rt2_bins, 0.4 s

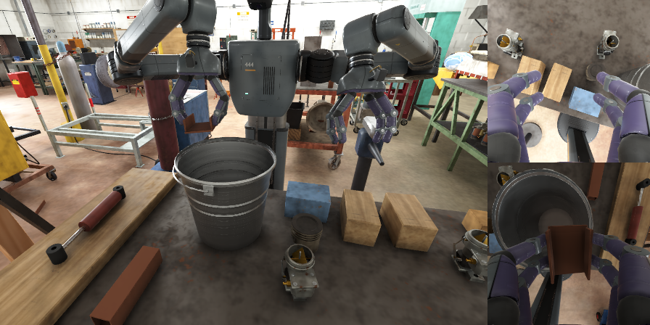R 549 -95 351, 21 2 -98, 17 -98 2, 69, tips 22 -42 176, 22 46 176, -22 46 176, -22 -43 175. L 499 334 309, 41 10 -91, 28 -96 2, 96, tips 22 58 176, 22 -58 176, -22 -58 176, -22 58 176. Camera 1146 169 558, -85 -21 -48, -23 97 -1

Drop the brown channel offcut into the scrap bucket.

0 143 179 115 134 138 128 163 128 128 128 128 128 128 128 128 128 128 128 128 128 128 128 128 128 128 93 128 128 128 128 128 128 128 128 128 128 128 128
